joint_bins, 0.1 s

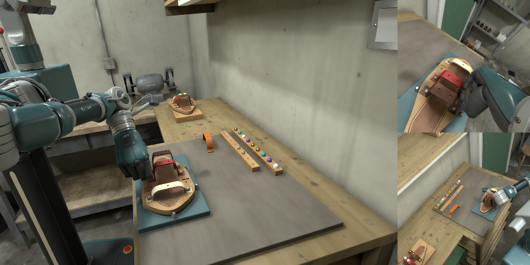R joints 104 63 -109 139 61 -107 148, 415 -247 52, 18 5 -98, 31 -95 1, 1, tips 18 34 107, 19 55 108, 7 44 67, -10 42 59, -21 40 54. Torso joints 615. Base. Camera 560 -780 415, -1 91 -41, 100 -2 -8

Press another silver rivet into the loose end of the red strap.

128 128 128 128 127 128 128 0 128 128 128 128 128 128 128 128 128 128 128 128 128 128 128 128 128 128 128
